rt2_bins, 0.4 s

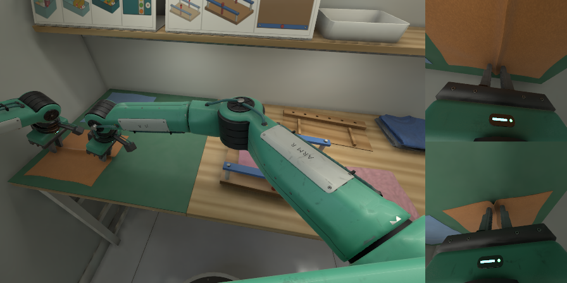R 583 332 16, 13 40 -91, -95 30 0, 19. L 643 526 16, 13 39 -91, -96 30 -1, 19. Base. Head -6 46. Camera 134 -6 515, 69 -7 -72, -10 -99 0

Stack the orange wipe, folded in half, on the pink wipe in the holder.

0 128 127 127 127 128 128 234 128 129 129 129 129 128 232 128 128 128 128 128
